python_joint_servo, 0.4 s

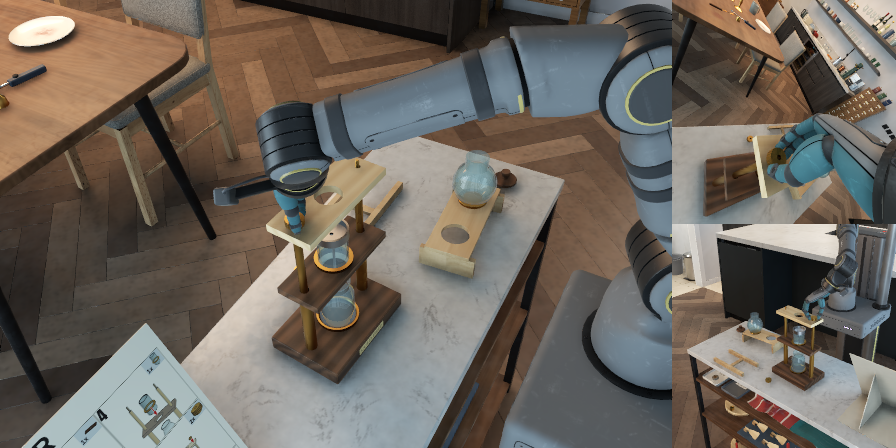R joints -26 17 5 91 -39 72 96, 491 133 303, -1 2 -100, 60 -80 -2, 17, tips 11 24 104, 17 55 105, 3 53 104. Torso joints 574. Base. Camera 117 589 843, 41 -60 -69, -85 -52 -5
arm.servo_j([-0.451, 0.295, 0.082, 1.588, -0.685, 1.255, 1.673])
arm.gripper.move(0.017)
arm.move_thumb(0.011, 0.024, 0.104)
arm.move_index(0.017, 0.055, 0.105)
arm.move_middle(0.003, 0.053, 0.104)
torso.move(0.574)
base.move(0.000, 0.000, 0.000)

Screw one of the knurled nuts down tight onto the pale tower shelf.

arm.servo_j([-0.498, 0.712, -0.025, 0.969, -0.458, 1.904, 2.279])
arm.gripper.move(0.002)
arm.move_thumb(0.015, 0.034, 0.102)
arm.move_index(0.017, 0.047, 0.102)
arm.move_middle(0.003, 0.052, 0.104)
